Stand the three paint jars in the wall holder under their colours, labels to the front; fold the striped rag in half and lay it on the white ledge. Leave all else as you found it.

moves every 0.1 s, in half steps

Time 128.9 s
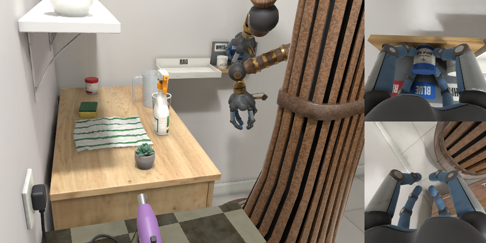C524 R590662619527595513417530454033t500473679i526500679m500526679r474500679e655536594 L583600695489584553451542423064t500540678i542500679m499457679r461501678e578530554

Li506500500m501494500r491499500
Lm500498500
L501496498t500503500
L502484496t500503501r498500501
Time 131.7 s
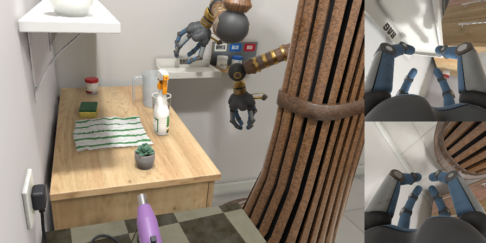C524 R590662619527595513417530454033t500473679i526500679m500526679r474500679e655536594 L507585643451582528563556446075t500547679i548500679m500452679r452500679e546536520

L403510462502462495500
L404512464504464495500
L400512464507464494500
L402512465507464494500
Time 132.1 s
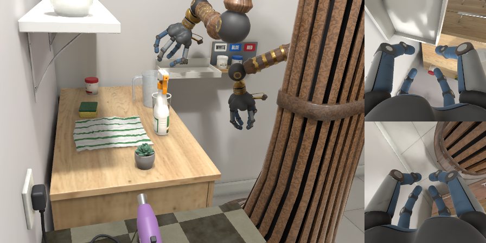C524 R590662619527595513417530454033t500473679i526500679m500526679r474500679e655536594 L485588635449584517578554468075t500547679i548500679m500452679r452500679e547536522

L404512464504462495500
L407514468504462495500
L406514469507464494500
L406514469507464494500
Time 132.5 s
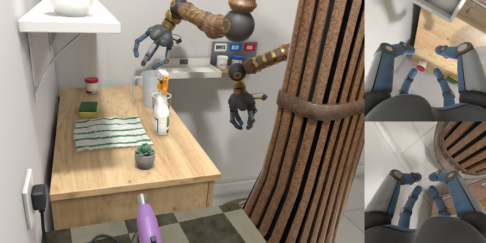C524 R590662619527595513417530454033t500473679i526500679m500526679r474500679e655536594 L464592627450587506586550494075t500547679i548500679m500452679r452500679e553536534

L408516470507464494500e530484601
L411516474506464496500e520476612
L413516475504464495500e502470615
L409516473504462495500
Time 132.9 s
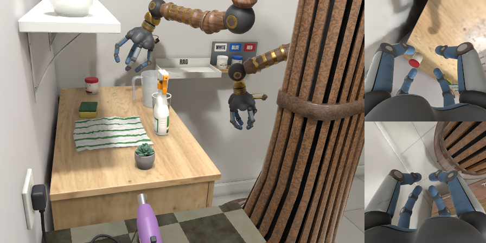C524 R590662619527595513417530454033t500473679i526500679m500526679r474500679e655536594 L443596620455589496587545520075t500547679i548500679m500452679r452500679e556531557

L410518476506462496500
L409518477506464496500
L412518476506466496500
L422516479503468497500
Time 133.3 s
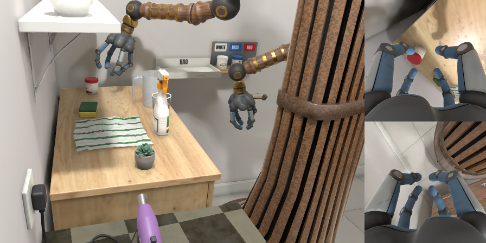C524 R590662619527595513417530454033t500473679i526500679m500526679r474500679e655536594 L424602614462592488580539545075t500547679i548500679m500452679r452500679e544522577

L434516482503474499500
L451512487503482499500
L469508491502490501500
L486502496499496502500
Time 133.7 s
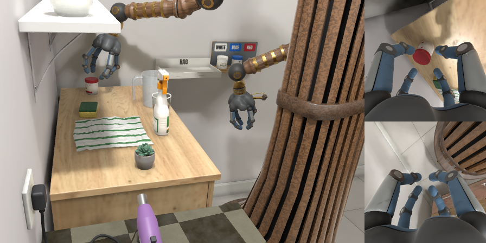C524 R589662619527595513417530454033t500473679i526500679m500526679r474500679e655536594 L412605611466593484573537558075t500547679i548500679m500452679r452500679e531515584

hold
hold
hold
hold
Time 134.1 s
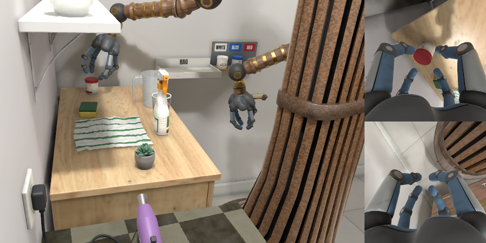C524 R590662619527595513417530454033t500473679i526500679m500526679r474500679e655536594 L412605611465592484573537558075t500547679i548500679m500452679r452500679e530514584

L501498498
L495502496t500505500i505500500m500495500r495500500
L486510492502500501500
L481524489
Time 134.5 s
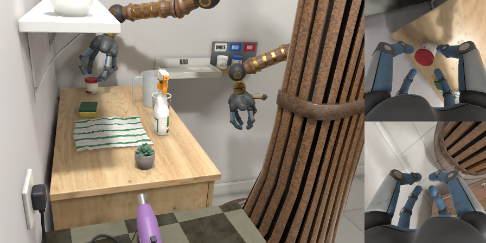C524 R589662619527595513417530454033t500473679i526500679m500526679r474500679e655536594 L410607610465592484572537558084t500552679i552500679m500448679r448500679e528514584

L482542487
L489546491
L495534496
L500518500
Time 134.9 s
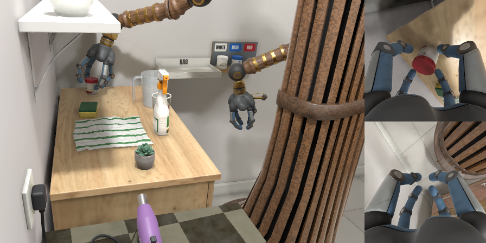C524 R589662619527595513417530454033t500473679i526500679m500526679r474500679e655536594 L407616608465592484573537558085t500552679i553500679m500447679r447500679e522512582

hold
hold
hold
hold
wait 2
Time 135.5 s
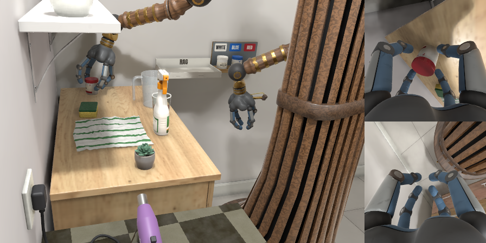C524 R589662619527595513417530454033t500473679i526500679m500526679r474500679e655536594 L407617608465592484573537558085t500552679i553500679m500447679r447500679e521512582

L504496500
hold
hold
hold
Lt500493500i495500500m500505500r506500500
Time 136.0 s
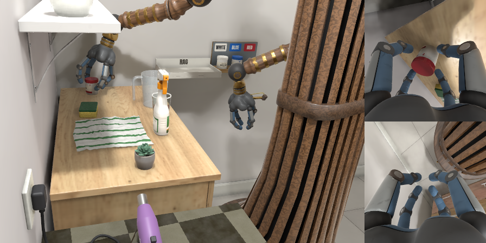C524 R589662619527595513417530454033t500473679i526500679m500526679r474500679e655536594 L407617608465592484573537558085t500552679i553500679m500447679r447500679e521512582

Lt500488500i489500500m500511500r512500500
Lt500487500i488500500m500512500r513500500
Lt500487500i488500500m500512500r513500500
Lt500487500i488500500m500512500r513500500
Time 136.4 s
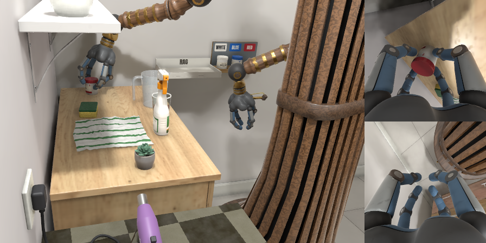C524 R589662619527595513417530454033t500473679i526500679m500526679r474500679e655536594 L407617608465592484573537558058t500537680i539500679m500459679r461500679e521512582

Lt500500499i488500500m500508500r512500499
Lt500496497i497500498m500506497r504500497
Lt500490495i492500495m500515493r509500494
Lt500484493i485499490m500522489r517498490
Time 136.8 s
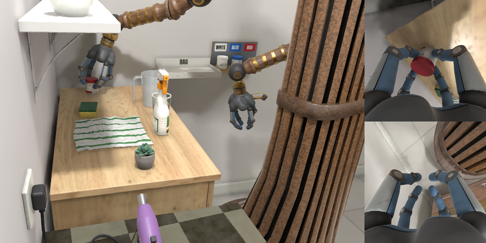C524 R589662619527595513417530454033t500473679i526500679m500526679r474500679e655536594 L407617608465592484573537558054t500535679i534500678m500461679r466501678e521512582

Lt500484493i483499491m500522489r518498491
L506496501500504500500m501522490r517498492
L511494500500512500500i485500493m501521491
L513492499500522500500r516498493
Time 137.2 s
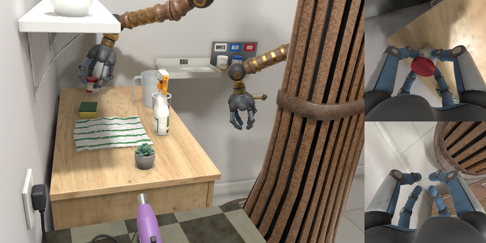C524 R589662619527595513417530454033t500473679i526500679m500526679r474500679e655536594 L408616609465593486576537553053t500535678i533500677m499462678r467501677e523514582

L516492498501532498500e529518489
L520490500501540498500e532522481
L522490499501548498500e533526469
L524494500501554498500e528528462
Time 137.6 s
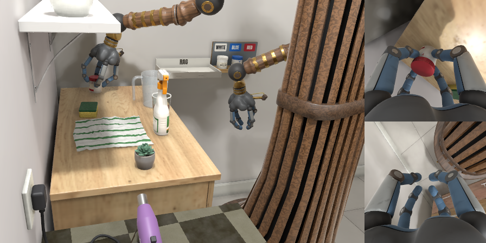C524 R589662619527595513417530454033t500473679i526500679m500526679r474500679e655536594 L412615609464593499590535526053t500535678i533500677m500462678r467501677e531519577

L524496500501554498500
L524498500499554497500i485499494
L522498501499556497500
L522498501501556498500
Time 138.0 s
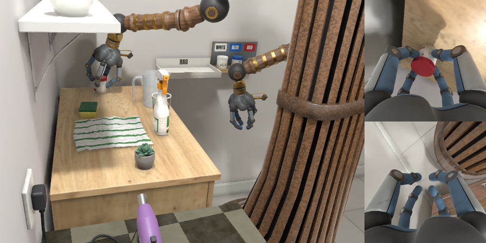C524 R589662619527595513417530454033t500473679i526500679m500526679r474500679e655536594 L416615610467594513593534487053t500535678i534500677m500462678r467501677e535525568

L522498501500554500500
L523498502500554500500
L523498502501554498500
L522498501503556499500
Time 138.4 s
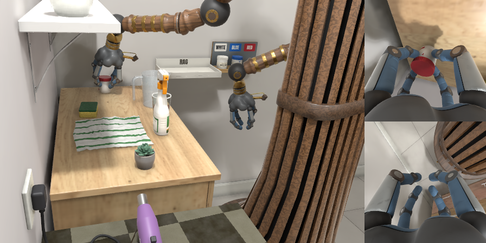C524 R589662619527595513417530454033t500473679i526500679m500526679r474500679e655536594 L421615611476594524580534451053t500535678i534500677m500462678r467501677e535527561

L521498503502556501500
L521496503500554500500
L521496503500554500500
L521498503500554500500i485498493r515497493e476492509
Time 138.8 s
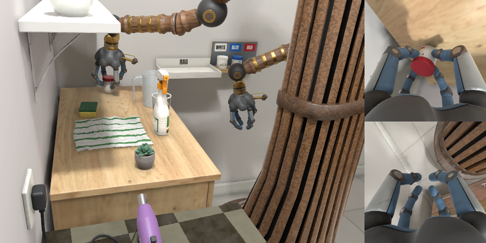C524 R589662619527595513417530454033t500473679i526500679m500526679r474500679e655536594 L426615612487594532553534422053t500535678i534500677m500462678r467501677e532528558

L520498504500556500500e474488515
L521496507500556500500
L521496503500554500500
L521496503501554498500
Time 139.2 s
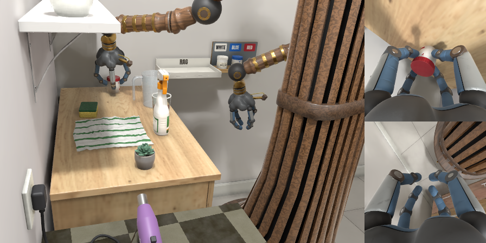C524 R589662619527595513417530454033t500473679i526500679m500526679r474500679e655536594 L430615614502594535517534408053t500535678i534500677m500462678r467501677e527526559

L520496504500554500500
L521498507500554500500
L521502507500554500500
L519500506500550500500
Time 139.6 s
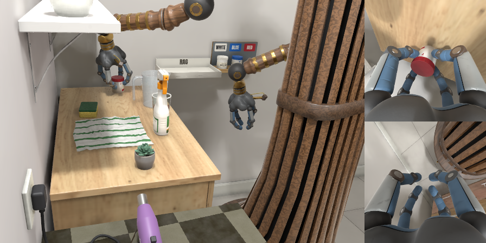C524 R589662619527595513417530454033t500473679i526500679m500526679r474500679e655536594 L435616615516594531479534409053t500535678i534500677m500462678r467501677e520523561

L518502504498542499500
L514500504500532500500
L512500503500524500500
L506498501500514500500
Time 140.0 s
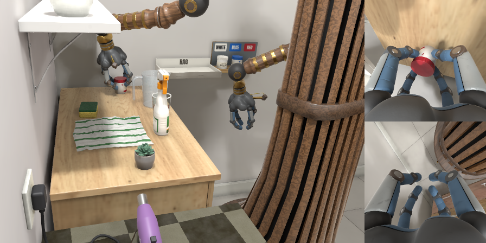C524 R589662619527595513417530454033t500473679i526500679m500526679r474500679e655536594 L437617616523594527459534416053t500535678i534500677m500462678r467501677e516520563

Li486497494r515497494
hold
hold
L503498499t500492497i493499497m501511496r507499497
Lt500501500i500501500m500501500r500500499
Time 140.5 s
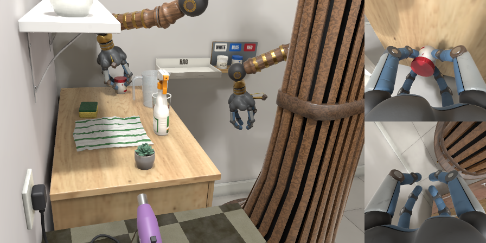C524 R589662619527595513417530454033t500473679i526500679m500526679r474500679e655536594 L437617616523594527458534416053t500535678i534500677m500461678r467500678e515520563

Li501500500m500499500r499500500
Lt500502500i501500500r499500500
Lt500502500i502500500m500499500r498500500
Lt500503500i503500500m500498500r498500500
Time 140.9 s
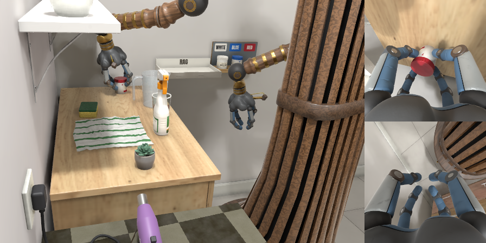C524 R589662619527595513417530454033t500473679i526500679m500526679r474500679e655536594 L437617616523594527458534416058t500537679i536500678m500459678r465500678e515520563

Lt500510500i510500500m500491500r490500500
Lt500511500i512500501m500488500r487500501
Lt500509500i510500501m500491500
Li506500501m500497500
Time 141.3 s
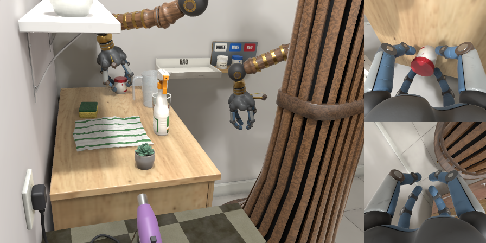C524 R589662619527595513417530454033t500473679i526500679m500526679r474500679e655536594 L437617616523594527458534416079t500548679i547500678m500449678r453500678e515520563

Lm500501500r497500500
hold
L504498500497496501500
L504496500495490502500
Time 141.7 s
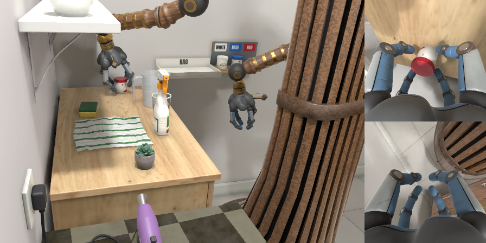C524 R589662619527595513417530454033t500473679i526500679m500526679r474500679e655536594 L437617616522594526460533415080t500550679i549500679m500450678r451500678e515520563

L504496502489482504500
L505496502485472504500
L505496502482464507500
L506498501481458509500
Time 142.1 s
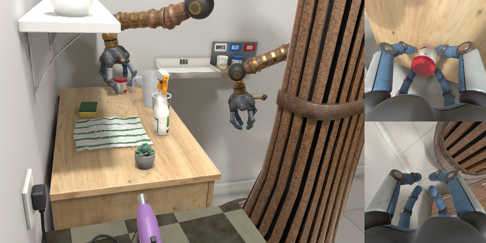C524 R589662619527595513417530454033t500473679i526500679m500526679r474500679e655536594 L437617616513597518480521404080t500550679i549500679m500450678r451500678e520522563

L505496502480454511500e535508511
L505496502481452513500
L507498503483450514500
L508498501485450515500
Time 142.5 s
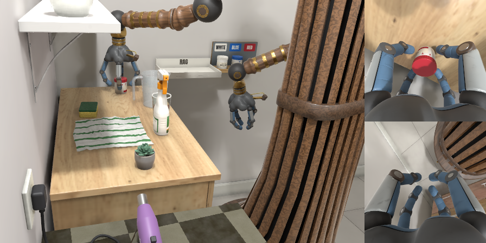C524 R590662619527595513417530454033t500473679i526500679m500526679r474500679e655536594 L438617616499600507515507401080t500550679i549500679m500450678r451500678e528525564

L505498502486450518500
L505498502487450518500
L505498502489450519500
L505498502490450522500
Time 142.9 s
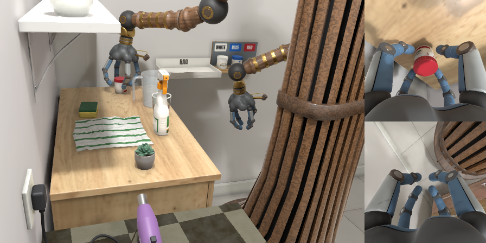C524 R589662619527595513417530454033t500473679i526500679m500526679r474500679e655536594 L438617617485599495550503414080t500550679i549500679m500450678r451500678e534526565

L507500503492452523500
L507498503494452524500
L505498502497452527500
L505498502499452528500
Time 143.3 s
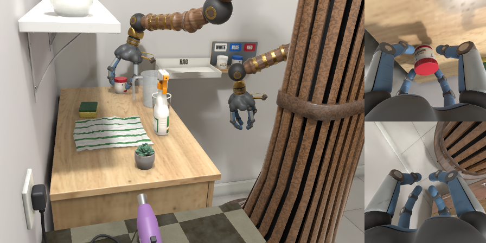C524 R589662619527595513417530454033t500473679i526500679m500526679r474500679e655536594 L438617617471594482577512437080t500550679i549500679m500450678r451500678e538526566

L506500501500454529500
L506500501500456529500
L505500502502460529500
L504500502504466526500
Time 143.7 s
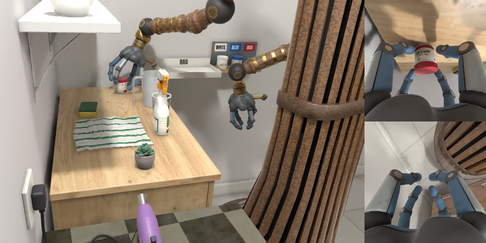C524 R589662619527595513417530454033t500473679i526500679m500526679r474500679e655536594 L438617617459587472588530464080t500550679i549500679m500450678r451500678e540526568

L504500502504474521500
L504498500502482514500e503490519
L503498499500490509500
L503498499500496504500
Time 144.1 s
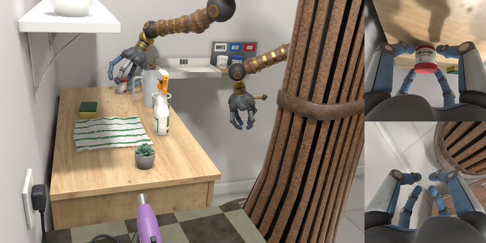C524 R589662619527595513417530454033t500473679i526500679m500526679r474500679e655536594 L438617617454583468588539475080t500550679i549500679m500450678r451500678e541524571

hold
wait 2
Lt500495500i495500500m500504500r505500500
Lt500489500i489500500m500510500r510500500
Lt500488500i488500500m500511500r511500500
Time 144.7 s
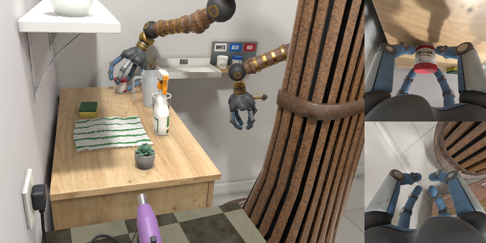C524 R590662619527595513417530454033t500473679i526500679m500526679r474500679e655536594 L438617617454583468588539475071t500545679i545500679m500453678r455500679e541524571

Lt500488500i488500500m500511500r511500500
Lt500489500i488500500m500511500r511500500
Lt500498499i497500499m500503499r504500499
Lt500493495i489501494m500512494r512500494
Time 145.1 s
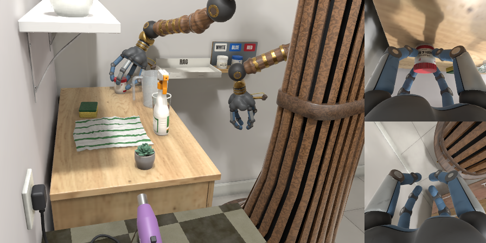C524 R590662619527595513417530454033t500473679i526500679m500526679r474500679e655536594 L438617617454583468589539475057t500537680i537499680m500460680r460500680e541524571

Lt500487493i481501490m500521490r520500490
L503492499t500485493i478500489m500522490r522500490
L503478499m500520492
L508468501500502500500m499519492r520500491
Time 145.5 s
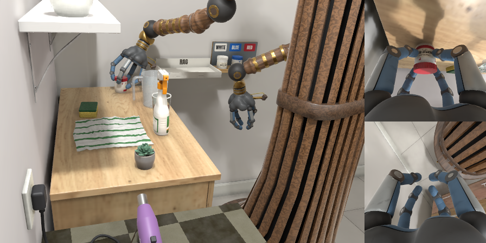C524 R589662619527595513417530454033t500473679i526500679m500526679r474500679e655536594 L438615617454583468589539475055t500537678i537500678m500462678r462501678e542525570

L523462503500508500500
L542456510499516502500
L561450516499524502500
L576448521497530501500
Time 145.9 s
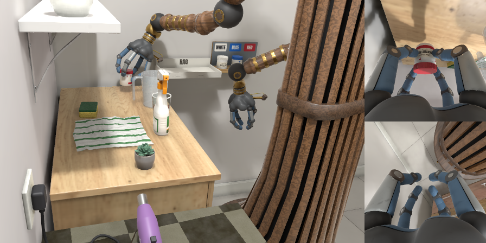C524 R589662619527595513417530454033t500473679i526500679m500526679r474500679e655536594 L446606620450583474585540465055t500537678i537500678m500462677r463501678e549529561

L588448524497534501500
L595450527497536501500
L598456526497538501500
L600462527500538500500
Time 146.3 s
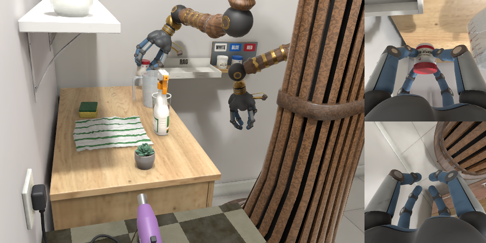C524 R590662619527595513417530454033t500473679i526500679m500526679r474500679e655536594 L466596626444582487572540443055t500537678i537500678m500462677r463501678e554534543

L602466527500536500500
L602468527500534500500
L604472526500532500500
L606476527501532498500
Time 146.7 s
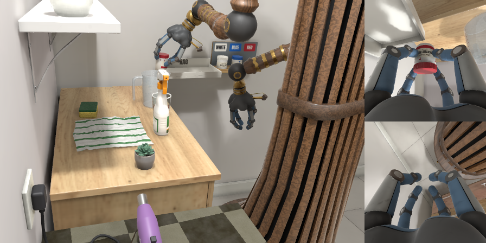C524 R590662619527595513417530454033t500473679i526500679m500526679r474500679e655536594 L488589633442582502554541427054t500537678i537500678m500462677r463501678e554536531

L606480527501530498500
L604482526499528497500
L604482526499528497500i479500490m498518492r519499492
L606484527501526498500
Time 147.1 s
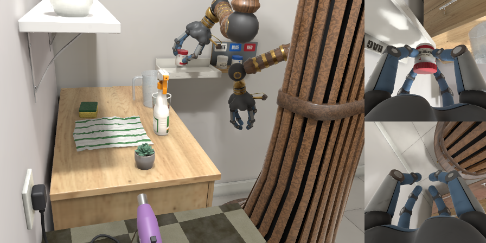C524 R590662619527595513417530454033t500473679i526500679m500526679r474500679e655536594 L511585640446583515537540416054t500537678i537500678m500462677r463501678e555536526

L606486527501524498500
L606486527499522497500
L605486529499522497500
L604488531501522498500
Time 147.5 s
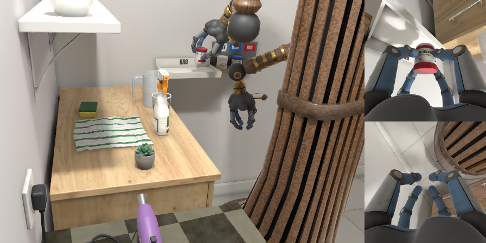C524 R590662619527595513417530454033t500473679i526500679m500526679r474500679e655536594 L533582647450583524523539411054t500537678i536500678m500462677r462501678e556536527

L604492531501522498500
L601492534499522497500
L602492536499524497500
L600494540499526497500
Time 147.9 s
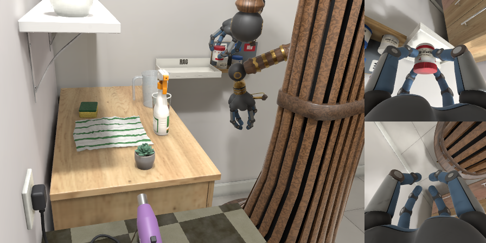C524 R590662619527595513417530454033t500473679i526500679m500526679r474500679e655536594 L556581655456584532508539408054t500537678i536500678m500462677r462501678e560536533

L599496544499526497500m498517493
L595498547501528498500
L594500550501530498500
L592502554499532497500e535492540
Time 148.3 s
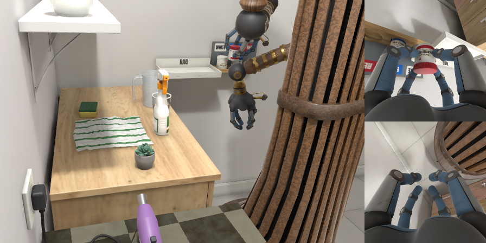C524 R590662619527595513417530454033t500473679i526500679m500526679r474500679e655536594 L577581667463584540489538408054t500537678i536500678m500462677r462501678e566534542

L590502558499534497500
L588504559500534500500
L582504562500534500500
L574506559499534497500
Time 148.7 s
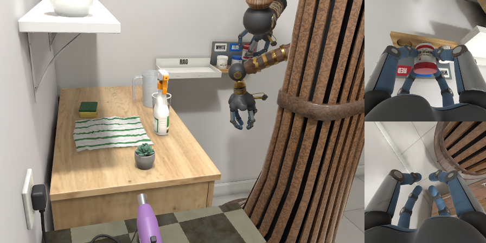C524 R590662619527595513417530454033t500473679i526500679m500526679r474500679e655536594 L597582681474585546466537413054t500537678i536500678m500462677r462501678e574531553

L562506554499530497500
L545506542500524500500
L530504531501516498500
L514502517501508498500
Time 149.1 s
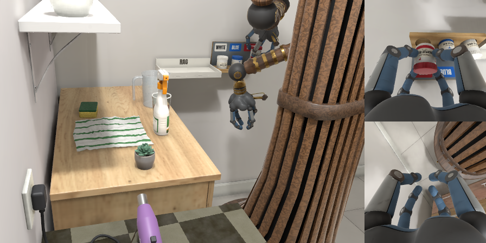C524 R590662619527595513417530454033t500473679i526500679m500526679r474500679e655536594 L608584691483585549451536420054t500537678i536500678m500462677r462501678e578528561

L504498506
hold
hold
hold
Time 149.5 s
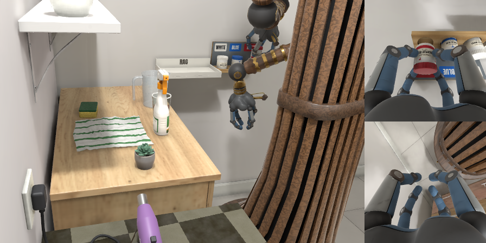C524 R590662619527595513417530454033t500473679i526500679m500526679r474500679e655536594 L608584692484585550451536421054t500537678i536500678m500462677r462501678e578527562

Lt500485493i479501490m497517494
hold
L495498496
hold
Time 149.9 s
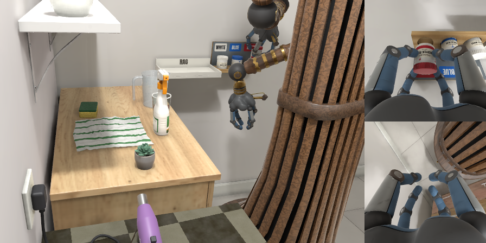C524 R590662619527595513417530454033t500473679i526500679m500526679r474500679e655536594 L608584692484585550451537421055t500536678i536500678m500462678r462501678e578528562

hold
hold
L498506510502502501500
L494516524
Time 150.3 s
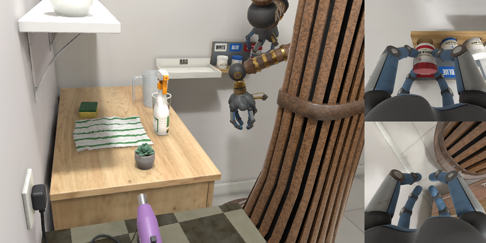C524 R590662619527595513417530454033t500473679i526500679m500526679r474500679e655536594 L608585693484585550450537421055t500536678i536500678m500462678r462501678e578527562

L487528534
L486538536
L491540525
L496536509
